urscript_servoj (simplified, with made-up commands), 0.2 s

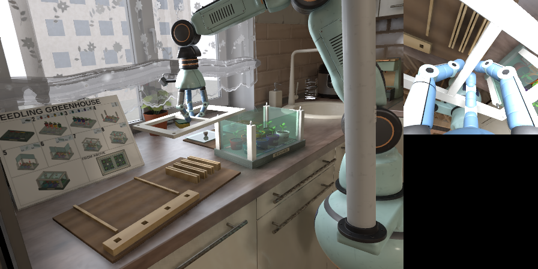R joints -29 13 90 -3 72 117, 423 226 206, 0 0 -100, 5 -100 0, 15, tips 0 -19 147, 11 7 146, -12 7 146. Torso joints 304. Base. Camera -236 773 397, 72 -63 -28, -67 -74 -7
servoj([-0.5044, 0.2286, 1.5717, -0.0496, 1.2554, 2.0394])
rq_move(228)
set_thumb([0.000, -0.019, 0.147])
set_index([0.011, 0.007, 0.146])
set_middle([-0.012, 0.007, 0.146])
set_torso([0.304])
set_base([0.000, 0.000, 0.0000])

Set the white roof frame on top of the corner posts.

servoj([-0.4018, 0.1565, 1.6503, -0.0447, 1.2520, 1.9623])
rq_move(255)
set_thumb([0.000, -0.003, 0.139])
set_index([0.010, -0.003, 0.143])
set_middle([-0.009, -0.004, 0.142])
